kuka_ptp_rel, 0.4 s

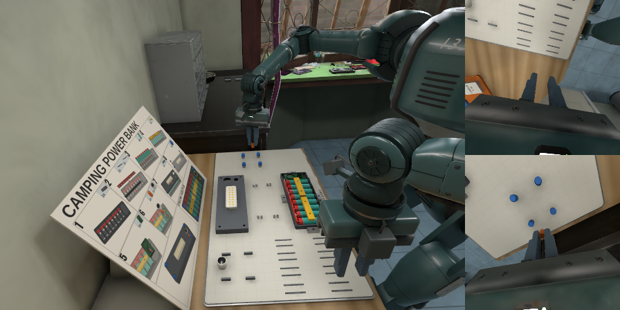R joints 92 53 -109 101 -93 72 -24, 457 -265 62, 0 0 -100, 95 -30 0, 10. L joints 96 73 -100 125 -91 85 -40, 360 298 138, 0 0 -100, -100 2 0, 23. Torso joints 348. Base. Camera 530 539 499, 0 -86 -52, -100 3 -5

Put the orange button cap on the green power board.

R: PTP_REL {A1 -1.19, A2 -6.70, A3 0.91, A4 15.39, A5 -5.64, A6 1.56, A7 22.21}
R: GRIP(0.0)
